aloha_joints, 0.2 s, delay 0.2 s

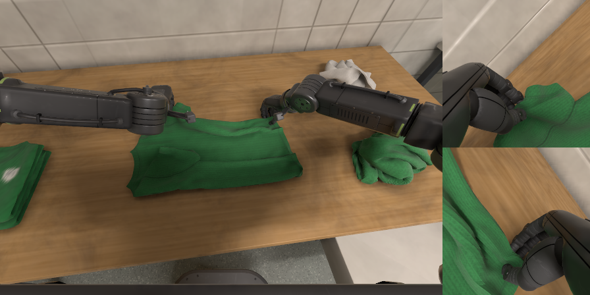R joints 75 43 -94 88 64 -41 27, 598 -156 812, -1 -1 -100, 88 48 -1, 15, tips 13 28 103, 18 55 104, 3 57 105, -10 55 102, -23 57 92. L joints 97 43 -114 121 27 -75 102, 545 141 913, 30 5 -95, -95 -9 -30, 0, tips 12 -39 102, 19 -49 106, 4 -48 105, -10 -41 102, -24 -43 92. Torso joints 675. Base. Head 0 55. Camera 125 0 1334, 57 0 -82, 0 -100 0
[1.684, 0.748, -1.986, 2.115, 0.463, -1.312, 1.774, 0.00, 0.012, -0.039, 0.102, 0.019, -0.049, 0.106, 0.004, -0.048, 0.105, -0.010, -0.041, 0.102, -0.024, -0.043, 0.092, 1.313, 0.745, -1.648, 1.528, 1.110, -0.721, 0.463, 0.19, 0.013, 0.028, 0.103, 0.018, 0.055, 0.104, 0.003, 0.057, 0.105, -0.010, 0.055, 0.102, -0.023, 0.057, 0.092, 0.675, 0.000, 0.000, 0.000, -0.001, 0.960]

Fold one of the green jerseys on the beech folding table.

[1.685, 0.748, -1.985, 2.116, 0.464, -1.313, 1.774, 0.00, 0.017, -0.063, 0.089, 0.016, -0.029, 0.097, 0.004, -0.039, 0.102, -0.010, -0.041, 0.102, -0.023, -0.043, 0.092, 1.307, 0.756, -1.649, 1.542, 1.099, -0.717, 0.472, 0.00, 0.015, 0.049, 0.094, 0.017, 0.042, 0.101, 0.003, 0.049, 0.103, -0.010, 0.050, 0.102, -0.023, 0.052, 0.092, 0.675, 0.000, 0.000, 0.000, -0.001, 0.961]
